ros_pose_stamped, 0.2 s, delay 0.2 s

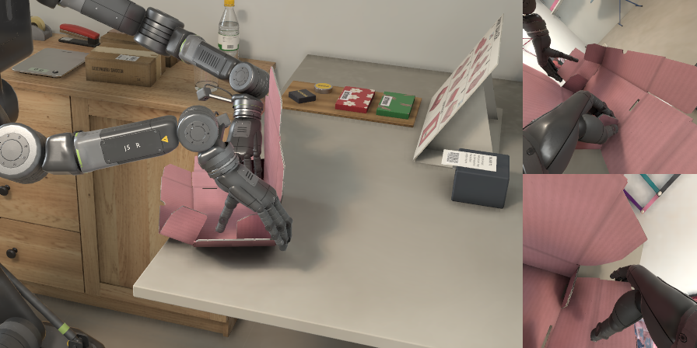R 657 -155 915, -3 0 -100, 100 7 -3, 96, tips 15 -12 123, 21 106 124, 4 107 125, -12 108 121, -28 104 102. L 543 120 858, 8 0 -100, -9 100 -1, 0, tips 16 -40 125, 21 -55 125, 4 -49 124, -13 -51 121, -28 -50 109. Base. Camera 997 -1363 1680, -23 86 -46, 96 28 4
right_pose: {position: {x: 0.6568, y: -0.1551, z: 0.9152}, orientation: {x: -0.681, y: -0.732, z: 0.013, w: 0.011}}
right_gripper: {position: 0.0960}
right_thumb: {thumb_x: 0.0152, thumb_y: -0.0120, thumb_z: 0.1230}
right_index: {index_x: 0.0213, index_y: 0.1056, index_z: 0.1239}
right_middle: {middle_x: 0.0040, middle_y: 0.1067, middle_z: 0.1253}
right_ring: {ring_x: -0.0124, ring_y: 0.1082, ring_z: 0.1213}
right_little: {little_x: -0.0280, little_y: 0.1040, little_z: 0.1024}
left_pose: {position: {x: 0.5427, y: 0.1202, z: 0.8579}, orientation: {x: -0.045, y: 0.998, z: -0.002, w: 0.040}}
left_gripper: {position: 0.0000}
left_thumb: {thumb_x: 0.0162, thumb_y: -0.0398, thumb_z: 0.1245}
left_index: {index_x: 0.0210, index_y: -0.0549, index_z: 0.1249}
left_middle: {middle_x: 0.0044, middle_y: -0.0494, middle_z: 0.1241}
left_ring: {ring_x: -0.0126, ring_y: -0.0513, ring_z: 0.1205}
left_little: {little_x: -0.0278, little_y: -0.0501, little_z: 0.1093}
base: {forward: 0.0000, left: 0.0000, turn_left: 0.000}

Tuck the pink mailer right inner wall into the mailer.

right_pose: {position: {x: 0.6048, y: -0.1735, z: 0.9143}, orientation: {x: -0.719, y: -0.695, z: 0.012, w: 0.013}}
right_thumb: {thumb_x: 0.0153, thumb_y: -0.0119, thumb_z: 0.1230}
right_middle: {middle_x: 0.0040, middle_y: 0.1068, middle_z: 0.1252}
right_ring: {ring_x: -0.0127, ring_y: 0.1068, ring_z: 0.1219}
right_little: {little_x: -0.0280, little_y: 0.1043, little_z: 0.1026}
left_pose: {position: {x: 0.5357, y: 0.1195, z: 0.8364}, orientation: {x: -0.041, y: 0.999, z: -0.001, w: 0.034}}
left_thumb: {thumb_x: 0.0172, thumb_y: -0.0573, thumb_z: 0.1181}
left_index: {index_x: 0.0199, index_y: -0.0458, index_z: 0.1221}
left_middle: {middle_x: 0.0048, middle_y: -0.0464, middle_z: 0.1230}
left_ring: {ring_x: -0.0125, ring_y: -0.0512, ring_z: 0.1204}
left_little: {little_x: -0.0280, little_y: -0.0501, little_z: 0.1092}
